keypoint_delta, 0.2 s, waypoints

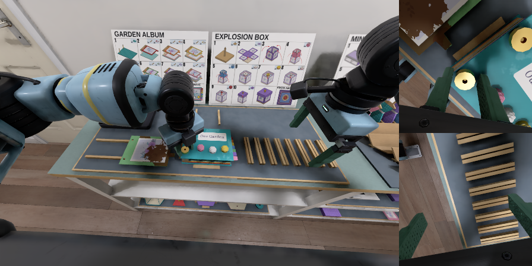R 265 279 199, 0 100 0, 5 0 100, 110. L -46 374 235, 0 100 0, 82 1 57, 33. Base. Head 3 51. Camera 439, 0 78 63, 100 0 0

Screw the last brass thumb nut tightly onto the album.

R500500501498499499499500499 L500500499466500509535501493 B500500500
